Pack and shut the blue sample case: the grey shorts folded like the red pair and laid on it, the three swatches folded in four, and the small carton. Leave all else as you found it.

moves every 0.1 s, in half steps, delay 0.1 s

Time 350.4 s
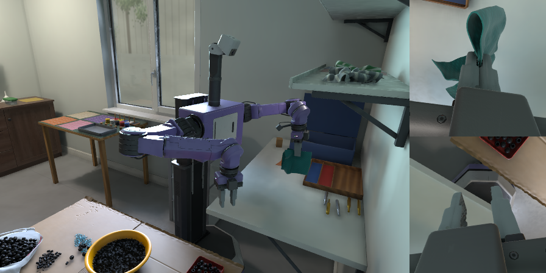C519 R524638445500600500403500474033e440577447 L616619522514599504450510414005e632576600

hold
hold
hold
hold
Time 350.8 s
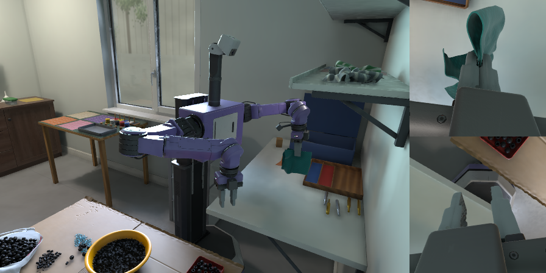C519 R524638445500600500403500474033e440577447 L616619522513599504450510414005e632576600

hold
hold
hold
hold
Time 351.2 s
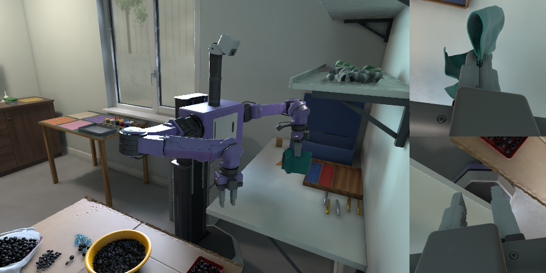C519 R524638445500600500403500474033e440577447 L616619522513599504450510414005e632576600

hold
hold
hold
hold
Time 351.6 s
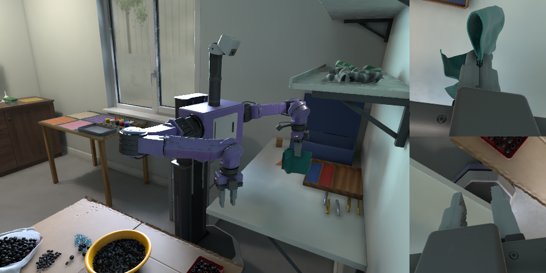C519 R524638445500600500403500474033e440577447 L616619522513599504450510414005e632576600

hold
hold
hold
L524494527501502498500
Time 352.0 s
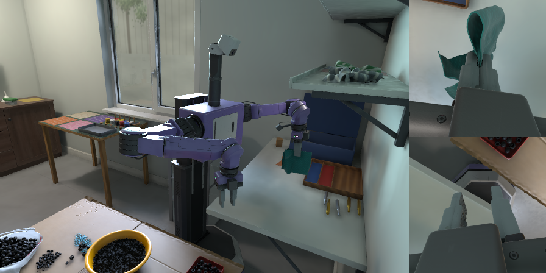C519 R524638445500600500403500474033e440577447 L616619522513599504450510414005e632576600

L549488551
L567482571503502495500
L571482576e493510579
L570482574503502495500e490512575
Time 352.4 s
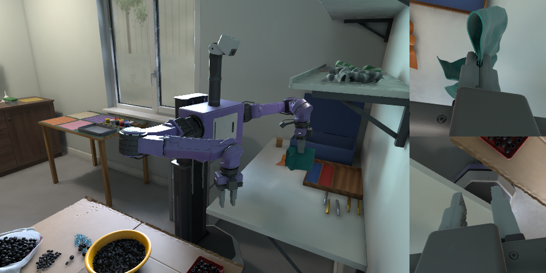C519 R524638445500600500403500474033e440577447 L624617530515599504449511414005e631576608

L570482574503502495500e487516572
L570482572505502495500
L570482574
L570482574505500495500
